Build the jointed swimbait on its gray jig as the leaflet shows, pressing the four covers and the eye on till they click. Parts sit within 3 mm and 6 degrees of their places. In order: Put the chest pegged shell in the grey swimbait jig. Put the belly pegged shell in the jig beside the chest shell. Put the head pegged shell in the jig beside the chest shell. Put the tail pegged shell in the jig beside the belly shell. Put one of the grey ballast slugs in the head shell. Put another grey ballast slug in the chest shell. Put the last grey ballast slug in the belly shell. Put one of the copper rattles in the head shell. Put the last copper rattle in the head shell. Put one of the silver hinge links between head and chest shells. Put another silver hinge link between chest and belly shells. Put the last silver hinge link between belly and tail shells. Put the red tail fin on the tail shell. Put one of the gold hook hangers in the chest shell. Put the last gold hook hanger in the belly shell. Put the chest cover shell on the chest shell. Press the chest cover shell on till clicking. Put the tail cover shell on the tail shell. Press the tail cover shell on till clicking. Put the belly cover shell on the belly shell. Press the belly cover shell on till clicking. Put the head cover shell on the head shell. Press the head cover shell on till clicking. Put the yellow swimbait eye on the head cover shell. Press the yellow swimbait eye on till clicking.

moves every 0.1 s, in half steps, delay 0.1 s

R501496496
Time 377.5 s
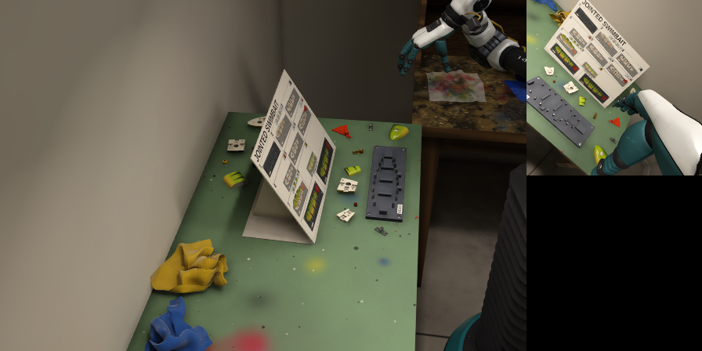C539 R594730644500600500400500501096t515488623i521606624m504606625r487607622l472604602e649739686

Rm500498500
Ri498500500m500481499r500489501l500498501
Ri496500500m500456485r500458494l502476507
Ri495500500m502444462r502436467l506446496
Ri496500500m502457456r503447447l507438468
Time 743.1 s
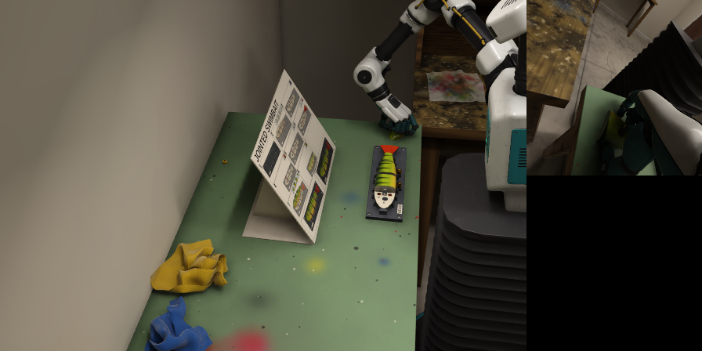C539 R586806678500600500584500446030t516516607i516578608m506543574r490540566l479539560e613700689

Rt500502500i500498500
Rt500506499i500494498m500500498r500500498l500501498
Rt500510498i501491497m500500497r500500497l501500497
Rt501512497i502489496m500500497
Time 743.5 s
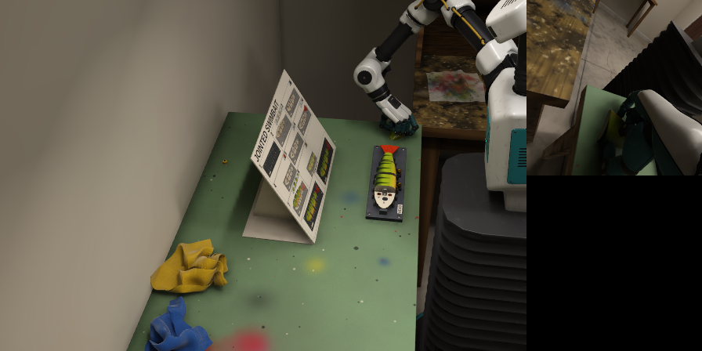C539 R586806678500600500584500446028t516517607i516577607m506543572r490540565l478539558e613700689

Rt501512497i502488497m500500497r500500497l501501497
Rm500500497r500500497l501501497
Rm500500497
Ri502487496m500500497r500500497l500500498
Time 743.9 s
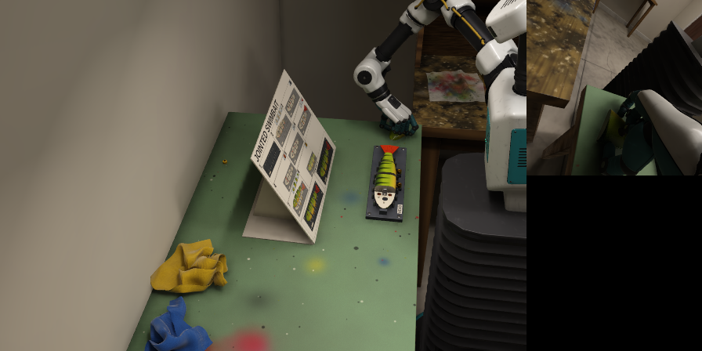C539 R586806678500600500584500446028t517518607i516577608m506543569r490540561l479540555e613700689

hold
Rm500500497r500501497l500500498
hold
R501490499m500500497r500501498l500501498
R501482499
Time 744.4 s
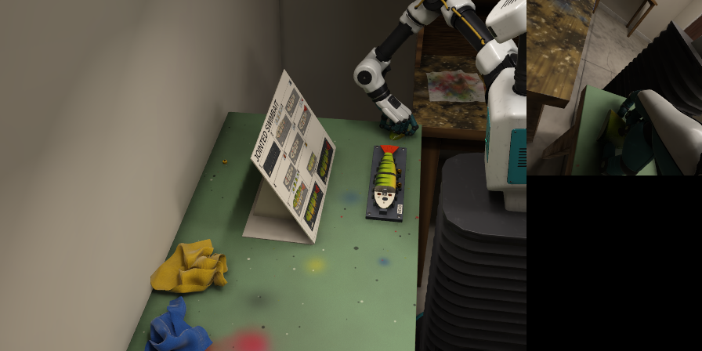C539 R586806678500600500584500446028t517518607i516577608m506543565r490541558l479540552e614699689

R503470497
R503462497t499512496m500501499r499501499l500501499
R500456497
R500456497
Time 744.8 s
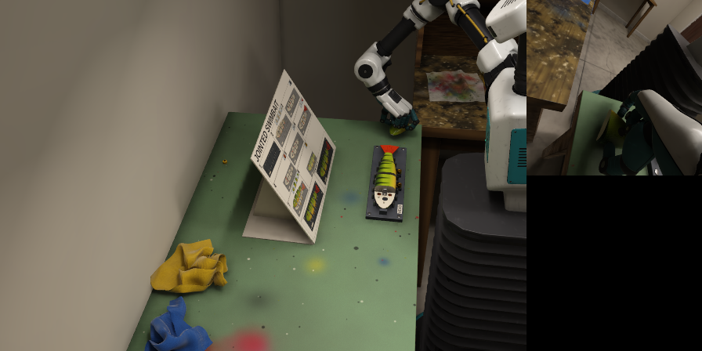C539 R586799678500600500584500446028t516518607i516577608m506544563r490542557l478542551e618697689

R501470496m500501499r500502499
R503486497
hold
hold
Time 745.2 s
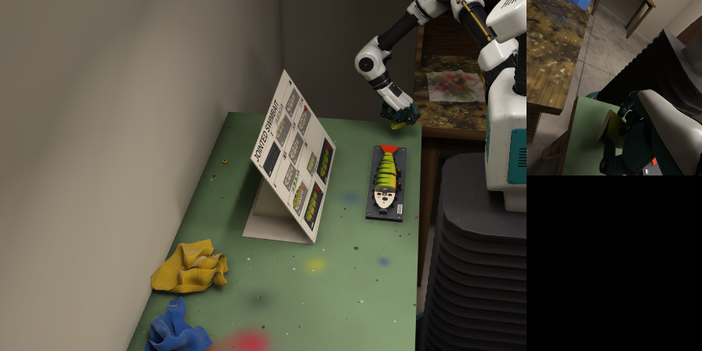C539 R586795677500600500584500446029t516518607i516577608m506545562r490543556l478542551e620696690

R498470490500504500500
R497446477501508501500
R494448442502518504500
R491466408502530504500
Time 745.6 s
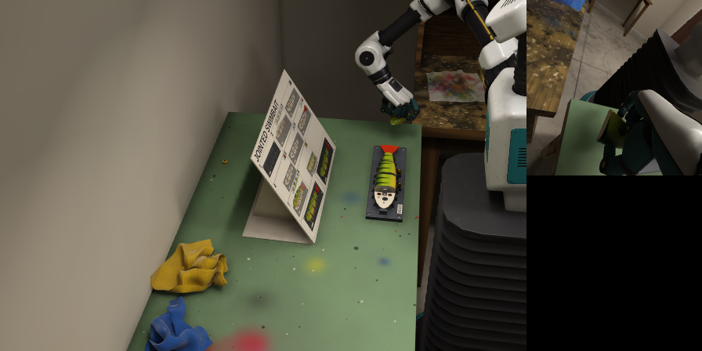C539 R585788672499600501580502440029t516518607i516577608m506545562r490543556l478542551e625694690

R492478387503538503500
R494484384501538501500
R500484387500536503500
R503482392500534503500
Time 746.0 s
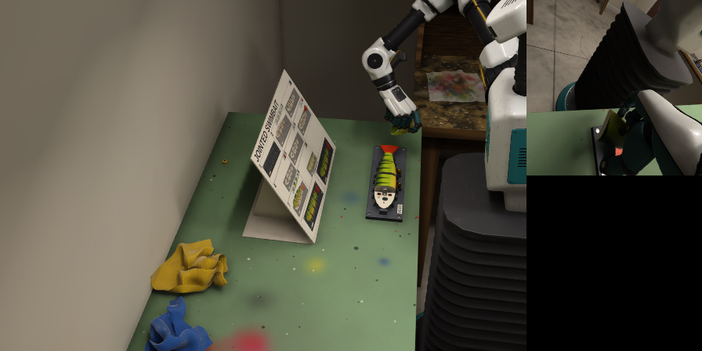C539 R584784649498600503562504421029t516518607i516577608m506545562r490543556l478542551e624689688

R505482411500530503500
R504486435499524501500
R502490463
hold
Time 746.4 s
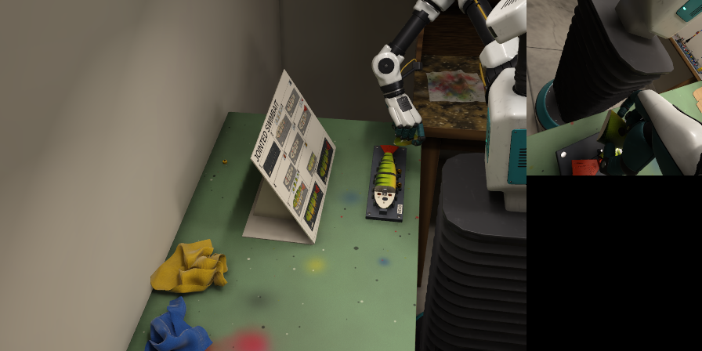C539 R584782635498600504548505412029t516518607i516577608m506545562r490543556l478542551e622685686

hold
hold
B500500502
B499498508
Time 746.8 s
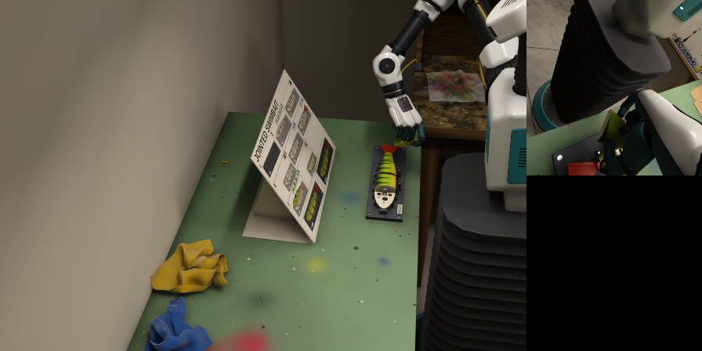C539 R584782635497600503548504412029t516518607i516577608m506545562r490543556l478542551e622686686

B498495518
B497492528
B496490537
B496488545
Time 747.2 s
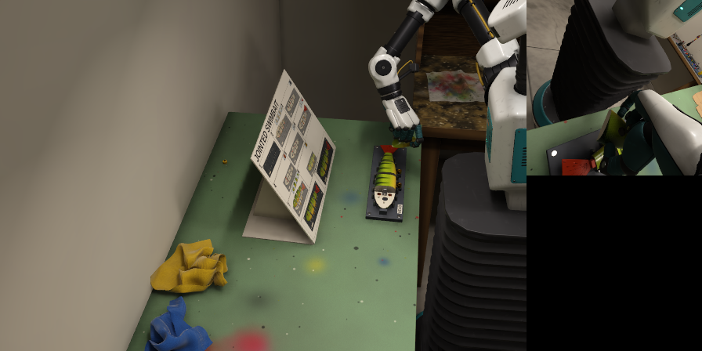C539 R581782634497600503555504416029t516518607i516577608m506545562r490543556l478542551e615686687

B495485552
B495483559
B494482566
B494481572
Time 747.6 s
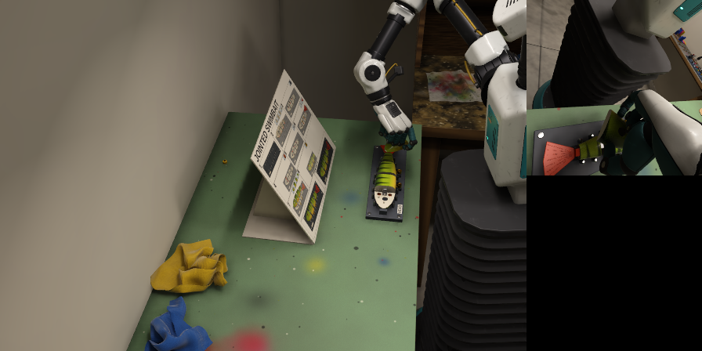C539 R574782629497600503568504427029t516518607i516577608m506545562r490543556l478542551e598686687

B493479577
B493478580
B493477582
B493477584
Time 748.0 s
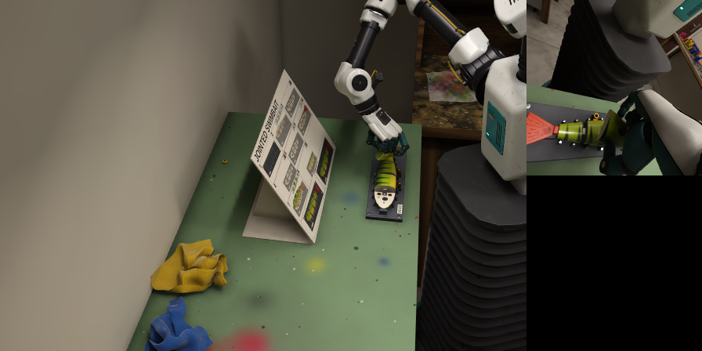C539 R565782620496600502583504445029t516518607i516577608m506545562r490543556l478542551e575686683

B493477582
B493477583
B493478581
B494479577
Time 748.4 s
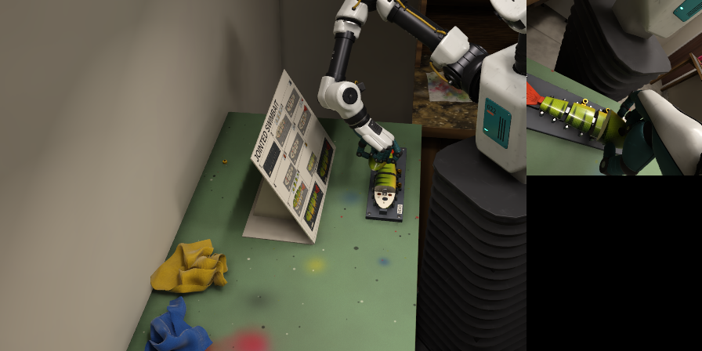C539 R559782610496600501594504467029t516518607i516577608m506545562r490543556l478542551e554686673

B494480573
B494482568
B494483562
B495485555
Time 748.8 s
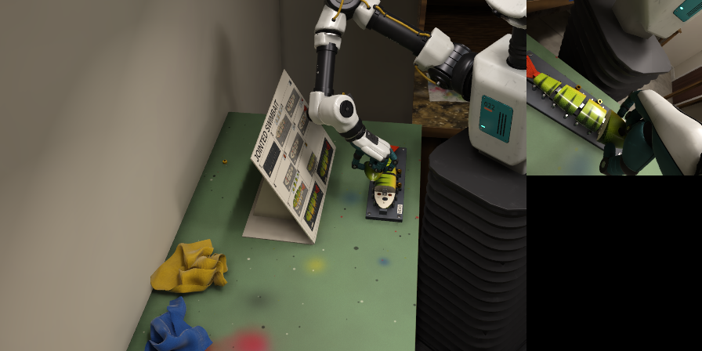C539 R556782600496600500599504486029t516518607i516577608m506545562r490543556l478542551e538685660

B496487547
B496490539
B497492529
B498494521
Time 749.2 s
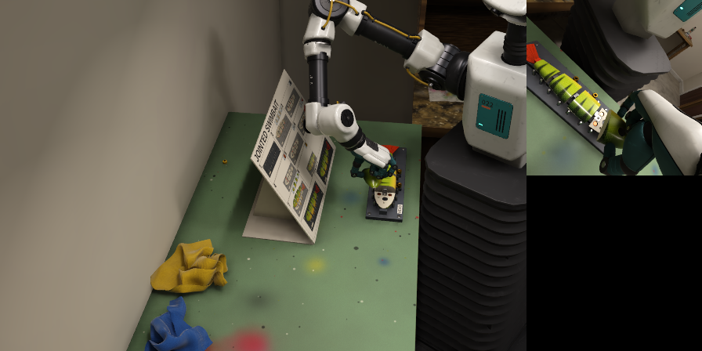C539 R555782594496600499600504498029t516518607i516577608m506545562r490543556l478542551e530685652

B499497511
hold
hold
R510502501500504500500
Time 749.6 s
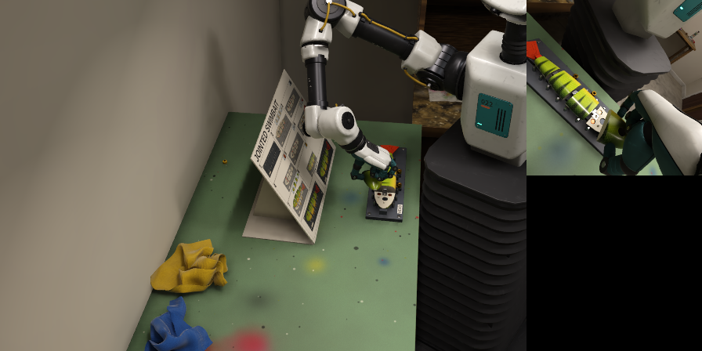C539 R555782593496600499600504500029t516518607i516577608m506545562r490543556l478542551e529685650

R517512502499510499500
R534524505497522494500
R547534506497530492500t498511496
R540542508498524493500
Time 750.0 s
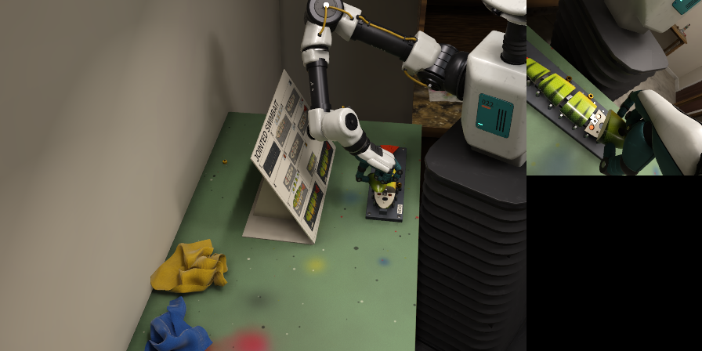C539 R561787594499600498599501486029t516518607i516577608m506545562r490543556l478542551e527693656

R523546502500512497500
R510530498
hold
R501498499
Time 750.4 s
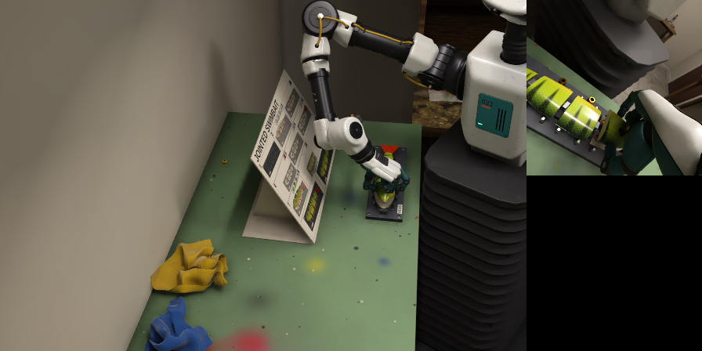C539 R564794594500600499598499481028t515518607i516577608m506545562r490543556l478542551e525696654

hold
hold
R503502500499502499500
R503506500499504499500
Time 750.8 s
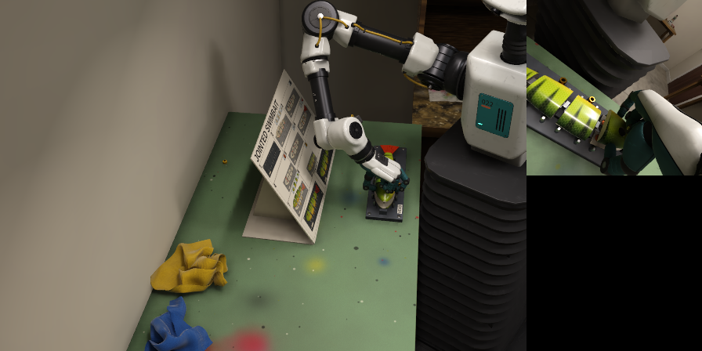C539 R564794594501600498598499481028t515518607i516577608m506545562r490543556l478542551e525697655

R503510500499504499500
R501510499
R501508499
R501506499
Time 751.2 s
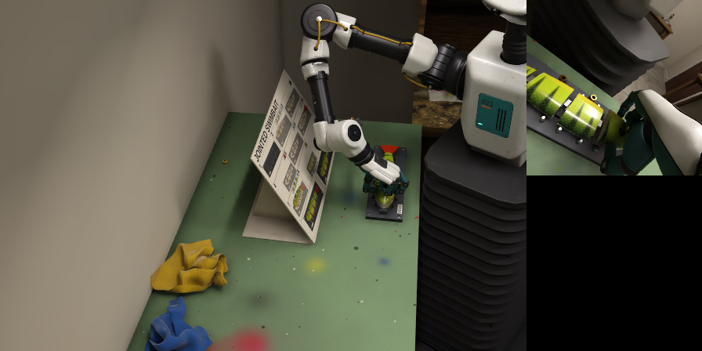C539 R563796594502600497598498479028t515518607i516577608m506545562r490543556l478542551e525699655

R503506500
R503504500
R503504500
R503504500
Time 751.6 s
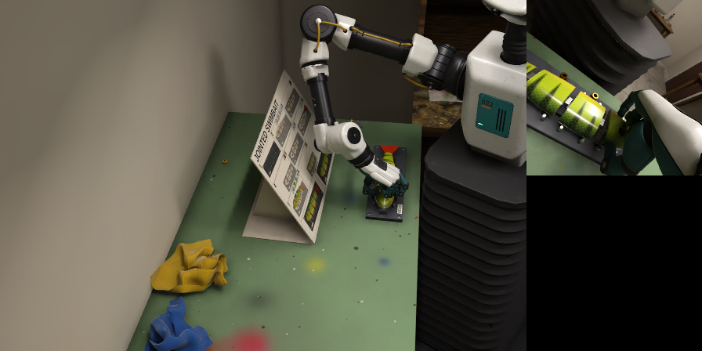C539 R564798594502600497598498479028t515518607i516577608m506545562r490543556l478542551e524699654

R503504500
R501504499
R503498500
R503496500
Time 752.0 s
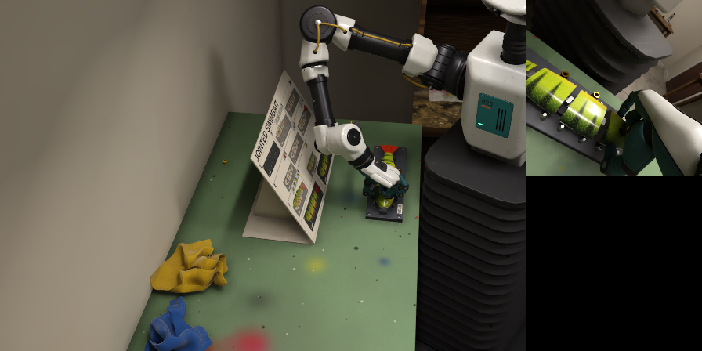C539 R564799594501600497598498479028t515518607i516577608m506545562r490543556l478542551e524699653

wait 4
R501498499t500509497i502488496
Rt500504499i501495499
Rt500499500i500501500
Rt499497501i499503502
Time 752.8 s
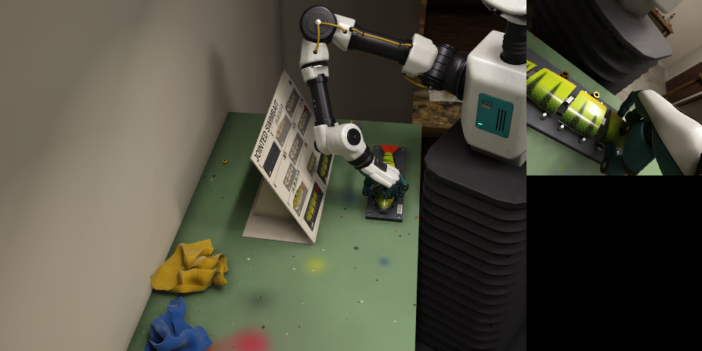C539 R563799594502600497598498479029t515518607i516577608m506545562r490543556l478542551e524699653

Rt499495504i499505505
Ri499504505
Rt500497503i500502502m500499502r500499502l500499501
R503494500m500499507r500498504l500498504
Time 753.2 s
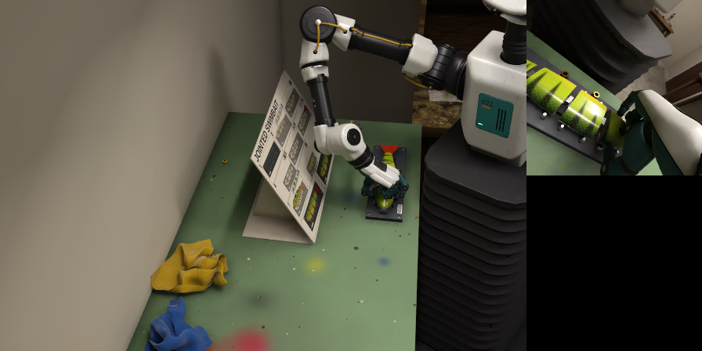C539 R563799594502600497598498479036t514513611i515582613m506545562r490543556l478542551e524699653

R503488500m500498508r500496505l501497504
R503480500m500499507r500498506l501499505
R503474500i500499500m500500505r500500504
R503468500m500500504r500500504l500500502
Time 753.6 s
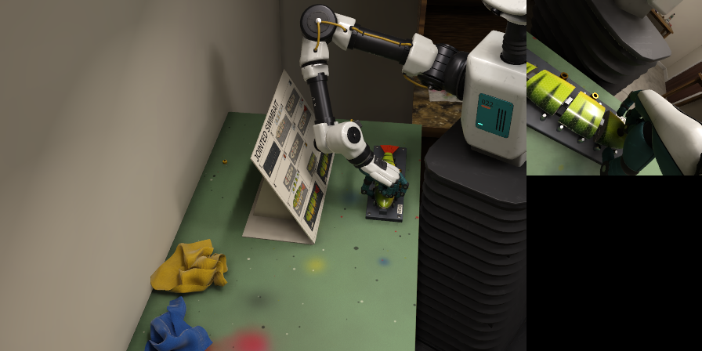C539 R563796594501600497598498479036t515512612i515582612m506543571r490540562l479539556e525699656

R503468500l500500502
R504476498r500500502
Rr500500502l501500502
hold
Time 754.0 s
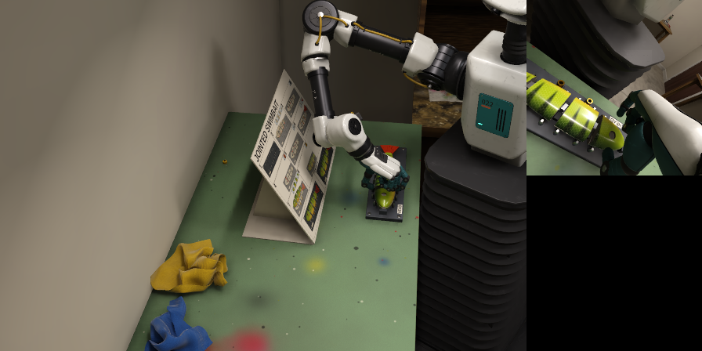C539 R564791594501600497598498479035t515512612i515581612m506543574r490540565l478539558e526698659

hold
Rl500500501
Rt501502497i501497495
R501500496t503512495i502488495
R501502493501500501500t502511495
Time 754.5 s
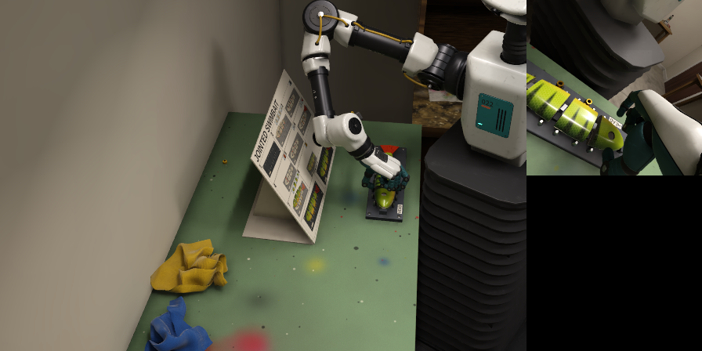C539 R564791594502600497598498479033t515514610i516579610m506543574r490540566l479539560e526698658

R503504489t501509497i501490499
R503504489503500503500t501508499i501490500
R501506490t501507500i500495500
R503508491i501495500
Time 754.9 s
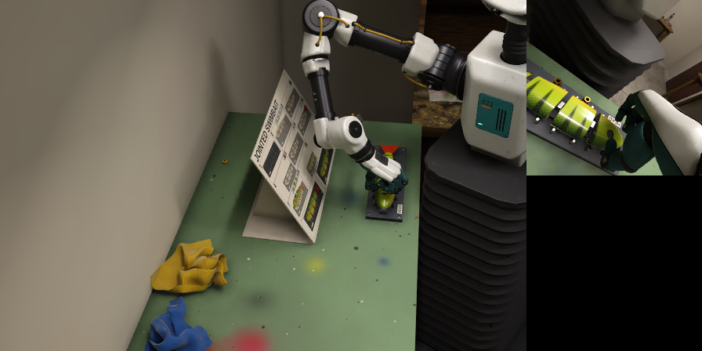C539 R563793592500600499598500479014t517526607i517565608m506543574r490540566l479539560e525694651

R503508494501500501500t500502500i500499500
R503504497t500502498i502492497m500500499r500500498l500500499
R503500497t500501500i500498500m500501500r500500499l501500500
Rt500501499i500498499
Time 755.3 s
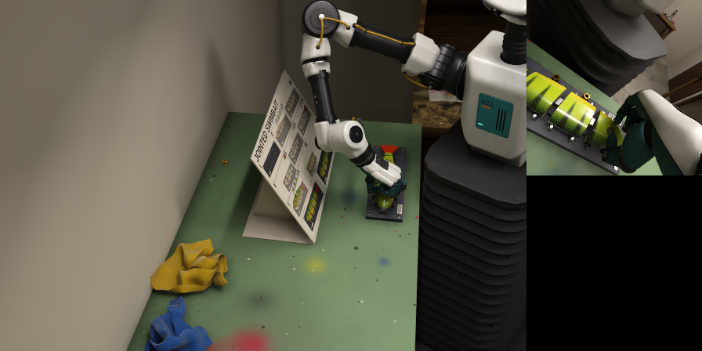C539 R563794591500600500598500479006t517531606i519560607m506543574r490540566l479539559e525693648

Rt501509497i501493497m500500498r500500499l500500499
Rt500501500i500501501m500500501r500500501l500500501
Rt500500501
R503500500l500500501
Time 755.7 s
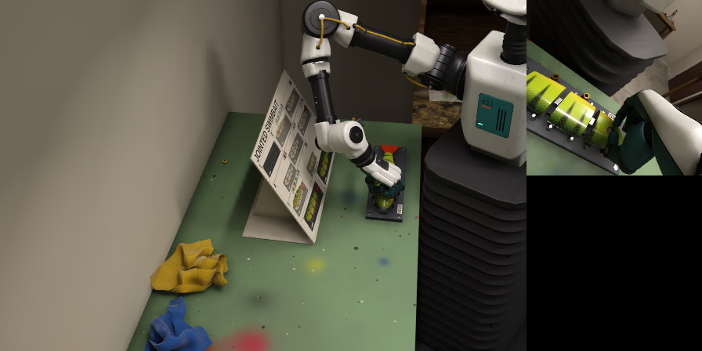C539 R563794591500600500598500479000t518535605i519557606m506543573r490540565l479539559e525693648

R503506500
R503508500
R501508499
R501510499
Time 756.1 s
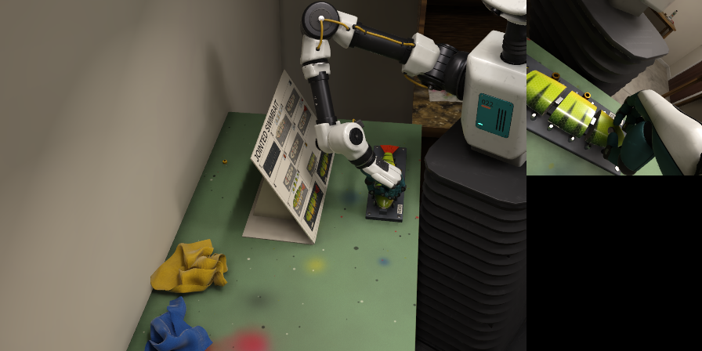C539 R564796591500600500598500479005t518533606i519561607m506544575r490540566l479539560e524693646

R500514500i499501501
R500516500i499502502
R500518500t500499502
R500522500t500498503
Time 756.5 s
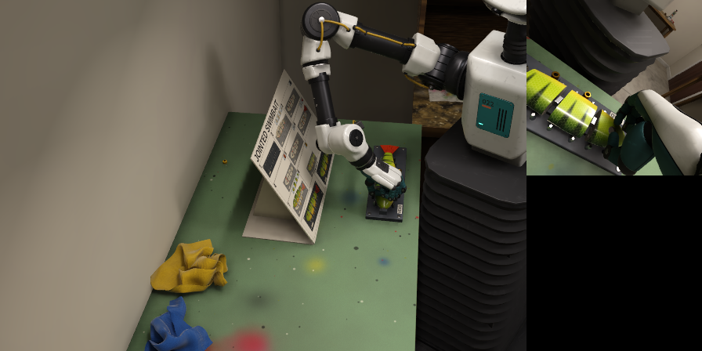C539 R564796591500600500598500479004t517533604i518561605m506544575r490540566l479539560e524694646

R501498499500500500500t501501502i500499502m500500499r500500499l500500499
Rt501505500i500495500m500500497r500500497l500500497
Rt501510496i501492497l501500497
Ri502491496m500500497r500500497
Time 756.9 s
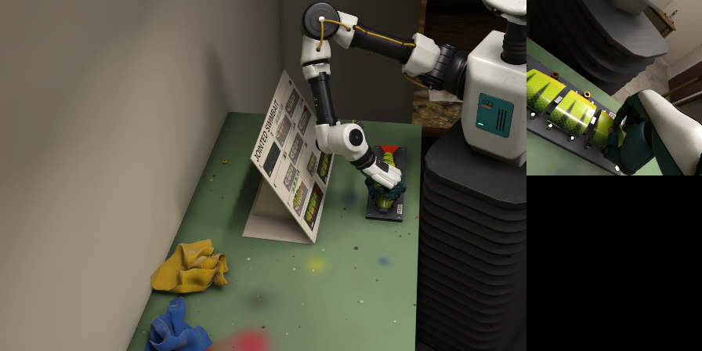C539 R563796591500600500598500479002t518535605i518559606m507544573r490540564l478539558e524693646

Rm500500497r500500497l501501497
Ri500497500m500500497
R501496501t499487504i497512504m500500502r500501503l500500502
R501488501t499485505i497513504m500500502l500500502
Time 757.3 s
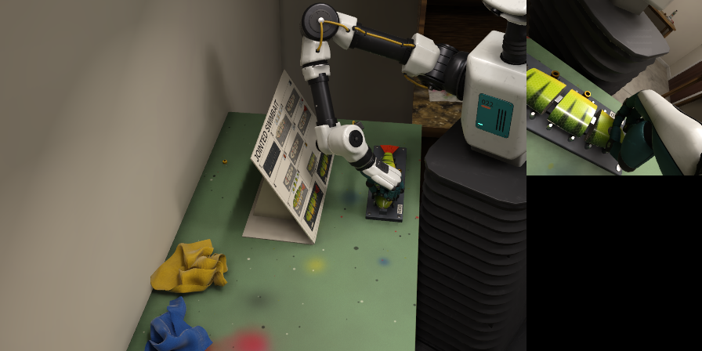C539 R564797591500600500598500479000t518541602i520554604m507544569r490540561l479540555e524694646

R503478503499500501500i498513504
R503470503t500494501m500500502r500500502l500500502
R504466501m500500503
R503464500i500499500
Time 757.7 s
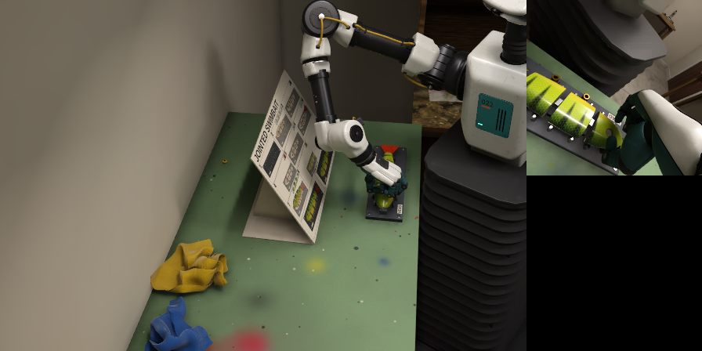C539 R563792592500600499598500479013t517527607i517567608m507544572r490541566l479540558e526693651

R501464499i500499500
R501476499
hold
hold
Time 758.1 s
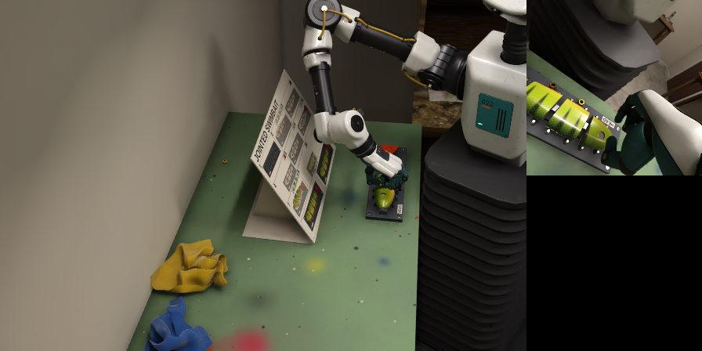C539 R563787592500600500598500479013t517527606i517566608m507544574r490540566l479540559e527692654

hold
hold
R480484500500490503500
R458470501499478507500
R435456504497466509500
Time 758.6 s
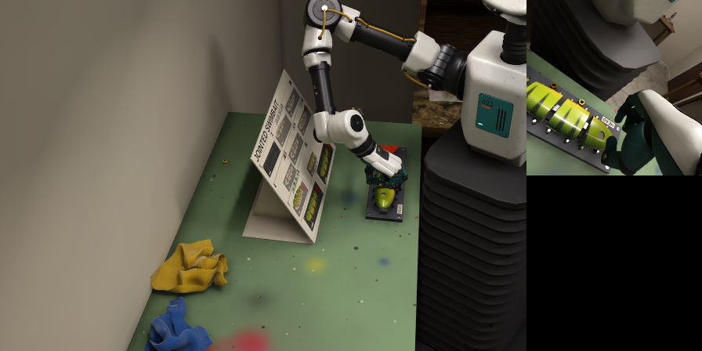C539 R560785592498600500599502484013t517527606i517566608m507544574r490540566l479540559e528690654

R424446507499460510500
R418442513499456510500
R417440518499454510500
R420440520499452510500
